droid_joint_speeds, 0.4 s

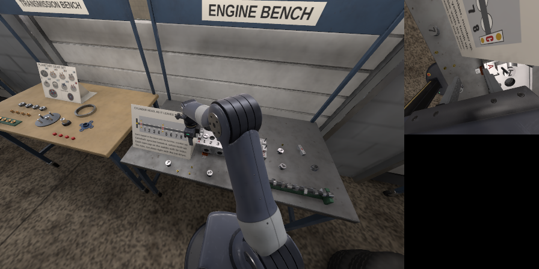R joints -40 48 67 0 65 -50, 479 346 179, 0 -1 -100, 100 -1 0, 51. Torso joints 574. Base. Head 14 48. Camera 17 174 777, 64 16 -75, 25 -97 0

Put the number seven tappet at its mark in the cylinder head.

[-0.39, 0.06, 0.18, 0.00, -0.24, 0.39, 0.54, 0.000, 0.000, 0.000, 0.000, 0.00, 0.00]
